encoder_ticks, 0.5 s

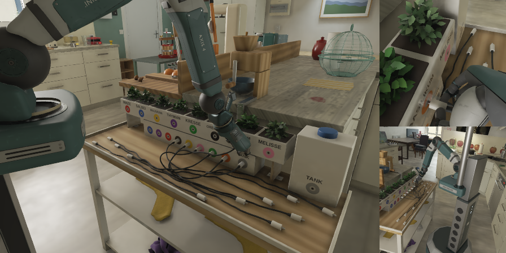R joints 0 52 110 -11 85, 620 38 103, 34 60 -72, 36 -79 -49, 2, tips 17 34 107, 18 57 109, 6 45 62. Torso joints 664. Base. Camera 144 -571 504, 40 83 -39, 90 -44 -1
2044,2639,3297,1925,3012,2,17,34,107,18,57,109,6,45,62,664,0,0,2048

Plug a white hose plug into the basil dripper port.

2033,2646,3212,2098,3099,0,22,61,86,25,28,82,7,45,62,664,0,0,2048
